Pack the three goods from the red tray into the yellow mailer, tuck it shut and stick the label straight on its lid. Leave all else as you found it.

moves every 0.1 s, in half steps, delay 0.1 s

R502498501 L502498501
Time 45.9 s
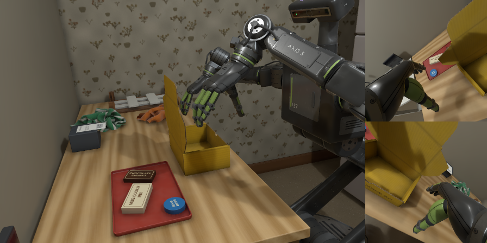C519 R513580517500600501404500474096t515488623i521606624m504606625r487607622l472604602e542560595 L523554418501600500596499526096t515512623i521394624m504394625r487393622l472396602e594538374

Lm500502500
Li498500500m500519499r500511501l500502501
Li496500500m500544485r500542494l502524507
Li495500500m501555462r502563467l506554496
Lm502541456r503551448l507561468
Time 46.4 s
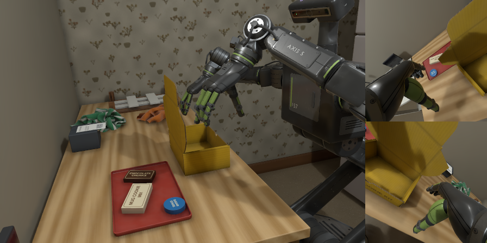C519 R513580518500600501404500474096t515488623i521606624m504606625r487607622l472604602e542560595 L523554418501600500596499526080t515512623i517394624m504439609r488437613l474423609e594538374

Li498500500m502518469l505539455
Lm501504487l501511465
Lm500501494l500499484
Rt500501500i500499500m500499500r500499500l500499500 Lt500499500i500501500m500500496r500499495l500499494
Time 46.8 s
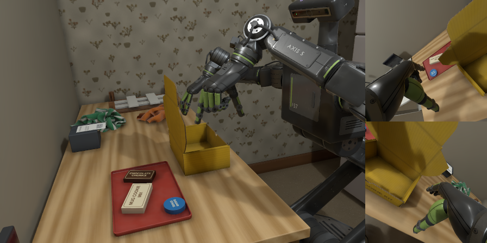C519 R513580518500600501404500474096t515488623i521606624m504606625r487607622l472604602e542560595 L523554418501600500596499526072t515512623i515395624m506456578r490461571l478461563e594538374

R501488522499500502500t500512501i500488501m500488500r500488500l500491505 L503522512504500506500t500488501i500511501m500500497
R501472560498500504500t500511501i500487501l500492504 L502562529509502515500t500484504i500515504m500500497r500500496l501500497
R501462584498500505500t500514501i500487501m500488500r500489500 L503590541512502523500t500492501i500507501m500500499r500500499l500500499
R503460591499500506500t500513500i500488500m500488500r500488500l501489503 L504596544513502524500t500488501i500513501m500500499r500500499l500500499
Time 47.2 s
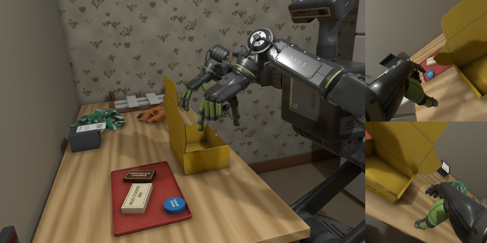C519 R513576528498600499404498474078t515500624i521592626m504594625r488595622l472594607e550559604 L522565423491599505596507526053t515499626i515406627m506457574r490460566l479461559e597546371

R501460590500500504500t500512500i500489500m500488500r500488500l500487502 L504594544512502521500t501475499i501527499m500500497r500500497l500499498
R499460590498500504500t500512500i500490500m500488500r500488500l500488501 L501594542511502520500t502459495i503541493e511552490
R499460590498500504500t500511500i500489500m500488500r500488500l500492499 L495586540510502518500t500505499i500489499m500500501r500500501l500500501e502544496
R501460590500502504500t500510500i500488500m500488500r500488500l500492499 L491574533507502510500t499525499i498473499
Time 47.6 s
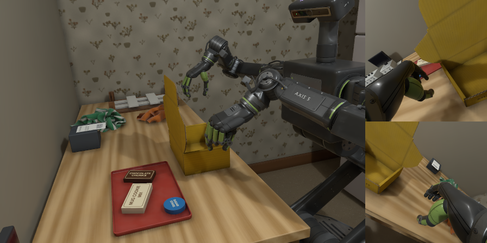C519 R512567547495600498404495474048t515515625i521578626m504579625r488579622l473579609e567556616 L521585433477596513595519526009t516470624i517437625m506457571r490460564l479460558e599557369

R502460589499502506500t500509500i500489500m500488500r500488500l500491500 L487560529505500504500i498469500
R500460588498500505500t500508500m500495500r500494500l500495500 L483550528m500500501
R500470564t500503500m500496500r500496500l500496500 L485538528
R500484529m500499500r500499500 L487522529t500501500
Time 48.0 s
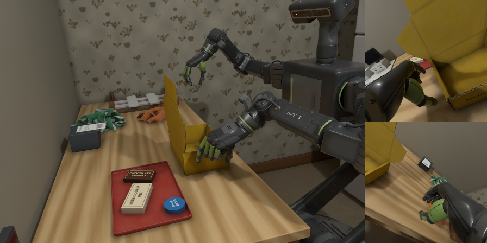C519 R512560565492600497404491474028t515525625i521567626m504569625r488569622l473571609e581555622 L518597439475596515594521526054t515501624i515406625m506457574r490460566l478461559e593564372

Rt500503499i500497499m500497499 L488510532
Rt500502500i500500499m500499500 L488504536
Ri500501500 L487500544
L485498557
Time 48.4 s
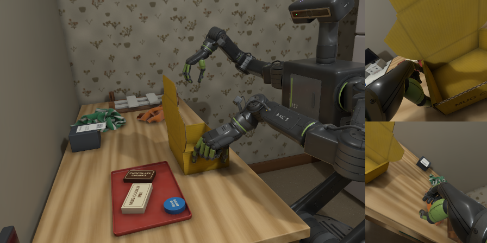C519 R512560566492600497404491474025t515526624i521567625m504567625r488568622l473570609e581555622 L515598447475596515594521526055t515501624i515406625m506457574r490460566l478461559e585565377

L484498570e443500549
L480500579e437498562
L479498585e436498570
L479498589e438500573
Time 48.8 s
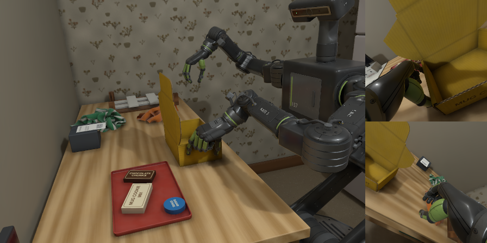C519 R512560566492600497404492474026t515526624i521568626m504567625r488568622l473570609e582554622 L511598464475596515594521526055t515501624i515406625m506457574r490460566l478461559e572565390

Re500502500 L477498589e445498578
L478498587e451500583
L481496581e459500580
L484500574e466498575
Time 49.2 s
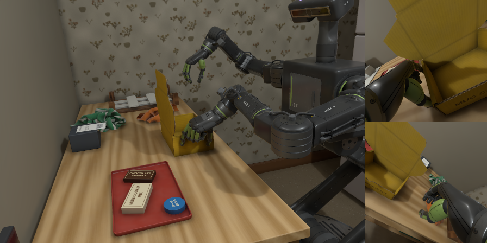C519 R512560566492600497404492474026t515526624i521568626m504567625r488568622l473570609e582554622 L506598483475596514594521526055t515501624i515406625m506457574r490460566l478461559e561565408

L485498561
L489496548
L494496528
L498498510
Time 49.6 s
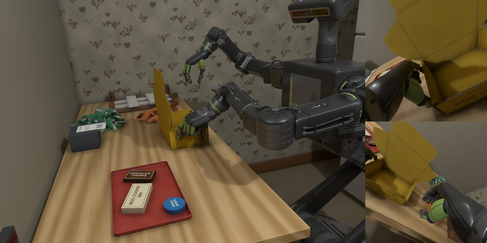C519 R512560566492600497404491474026t515526624i521568626m504567625r488568622l473570609e581554622 L503598494475596514594521526055t515501624i515406625m506457574r490460566l478461559e557565418

L500498500
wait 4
R503496497 L503496497
hold
hold
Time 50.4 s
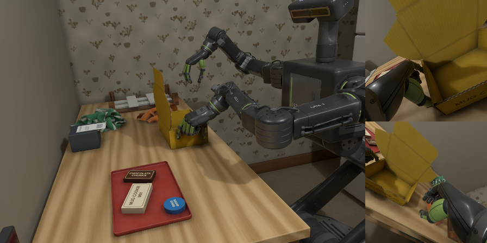C519 R512560566492600497404492474026t515526624i521568626m504567625r488568622l473570609e581554622 L503598494475596515594521526055t515501624i515406625m506457574r490460566l478461559e557565418

L503496493t500499500i500501500
L514490469498502499500t500497500i500504500
L525482441496504498500t500492501i500508501m500500498r500500498l501500498
L525476417494508495500t501500500i500499500m500500501r499500500l501500500e528482427
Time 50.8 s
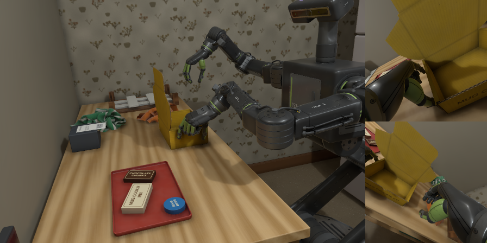C519 R512560566492600497404492474026t515526624i521568626m504567625r488568622l473570609e581554622 L504597492475596514594521525053t515500625i515407625m506457574r490460566l478461559e558565415

L519476405493510492500t500502500i500497500m500500501r500500501e536472420
L513474398491510491500m500500501r500500501l500500501
L505476397488512492500
L482480400486512492500
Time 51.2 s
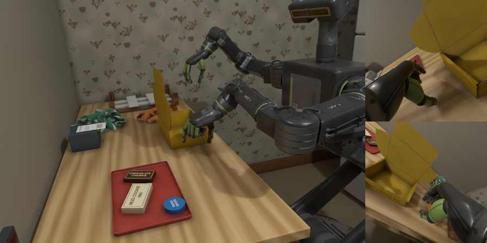C519 R512559565492600497404492474026t515526624i521568626m504567625r488568622l473570609e581554622 L509592469481598509597517517052t515499625i515407626m506457574r490460566l479461559e569560394

L460488403486512492500
L442496410488512492500
L430502416490510493500
L424504420490510493500e499492497
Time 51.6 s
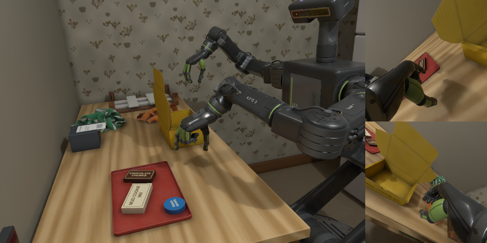C519 R512559565492600497404491474026t515526624i521568626m504567625r488568622l473570609e581554622 L501590451487599502599513508053t515499625i515407626m506457574r490460566l479461559e574558388

L425504422490510493500e493490506
Re504498502 L425504422490510493500e487492514
L426504421489510495500e480496524
L426504421489510495500e478496530
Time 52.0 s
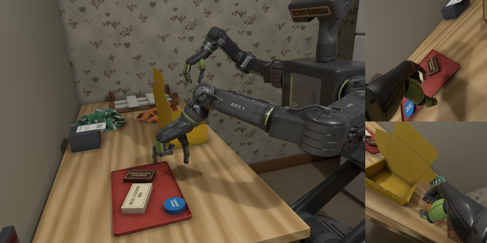C519 R512560565492600497404492474026t515526624i521568626m504567625r488568622l473570609e581554622 L483592432494600495600506498053t515499625i515407626m506457574r490460566l479461559e572556390

L427504423489510495500
L433502430491508496500
L440502438491508496500
L454502451493506497500
